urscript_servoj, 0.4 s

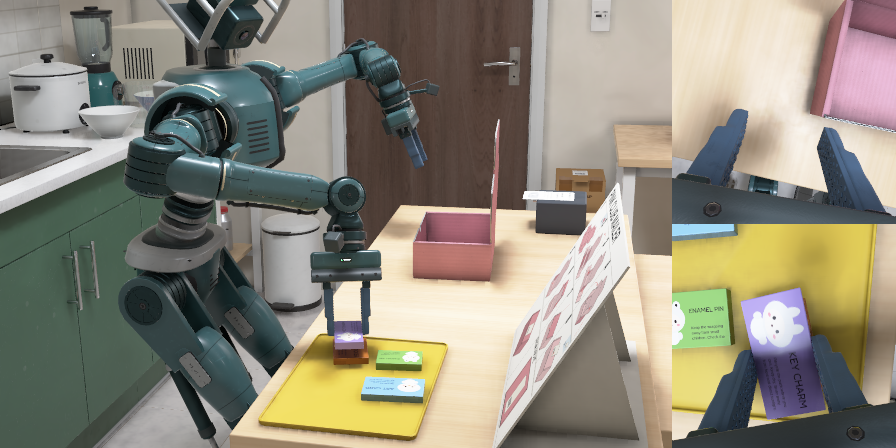R joints 104 82 -117 107 -112 82 -75, 403 -497 48, 9 -34 -94, -97 -24 -1, 43. L joints 109 51 -96 127 -97 85 -103, 426 177 180, 38 1 -93, 2 -100 0, 55. Torso joints 348. Base. Camera 700 -1853 609, -22 94 -27, 98 22 -2
servoj([1.8166, 1.4314, -2.0355, 1.8759, -1.9621, 1.4251, -1.3046]) # right
rq_move(155) # right
servoj([1.9000, 0.8964, -1.6801, 2.2087, -1.6950, 1.4761, -1.8057]) # left
rq_move(126) # left
set_torso([0.348])
set_base([0.000, 0.000, 0.0000])

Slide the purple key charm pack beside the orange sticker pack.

servoj([1.8026, 1.4283, -2.0404, 1.8694, -1.9671, 1.4053, -1.3007]) # right
rq_move(178) # right
set_base([0.000, 0.000, 0.0001])
